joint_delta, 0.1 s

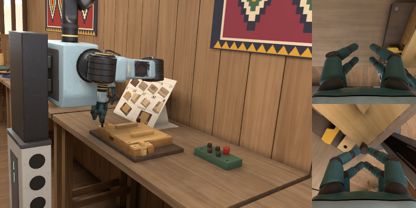R joints 87 -10 -100 98 -90 79 63, 251 138 897, -8 1 -100, -71 -71 5, 12, tips 19 -14 130, 19 15 130, -19 5 127, -19 -5 127. L joints 90 79 -96 125 -93 85 -43, 381 300 934, 0 0 -100, 0 -100 0, 25, tips 18 20 131, 19 -21 131, -19 -21 131, -19 21 131. Torso joints 695. Base. Camera -431 -1203 1313, 59 78 -22, 80 -59 6

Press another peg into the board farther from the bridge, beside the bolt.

R491498487493491490498488t500525487i499459470m500470477r500530477 L500500500500500500500501t500500500i500500500m500500500r500500500 B500500500
